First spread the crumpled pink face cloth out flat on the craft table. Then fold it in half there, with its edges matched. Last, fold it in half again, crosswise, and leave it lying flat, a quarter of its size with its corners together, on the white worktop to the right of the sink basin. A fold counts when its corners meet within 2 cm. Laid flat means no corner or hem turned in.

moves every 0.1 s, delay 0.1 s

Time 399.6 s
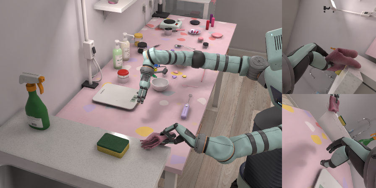C534 R504710550486597482473479406037t512515604i518564605m503564605e576691617 L520680450413549508543583464000t508468603i514454606m505462553e638673455

L502502488500494499500
L503502488499494498500
L503502488499493498500
L503502489499493498500
L503502491499494498500
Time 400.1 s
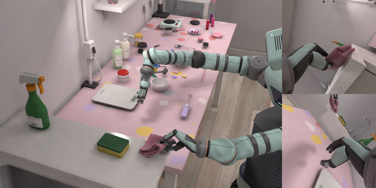C534 R504710550486597482473479406037t512515604i518564605m503564605e576691617 L520682442415553496551580469000t508468603i514454605m505462553e639673453

L504501495499496499500
hold
hold
L503498502
hold
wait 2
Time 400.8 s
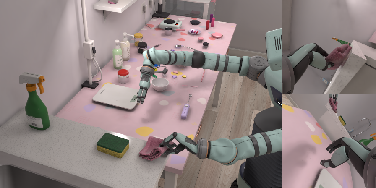C534 R504710550486597482473479406037t512515604i518564605m503564605e576691617 L520683440416553493553580470000t508468603i514454605m505462553e640673452

L503498502
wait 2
L504499501
hold
L504500500502499502500
L506503499503496506500
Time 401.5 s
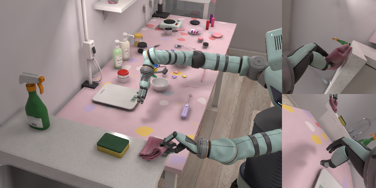C534 R504710550486597482473479406037t512515604i518564605m503564605e576691617 L520683441415553493552580471000t508468603i514454605m505462553e641673451

L508504498504495508500
L508503498504495509500e506527485
L508502499504496510500
L507502499504496510500
L507501500504497510500
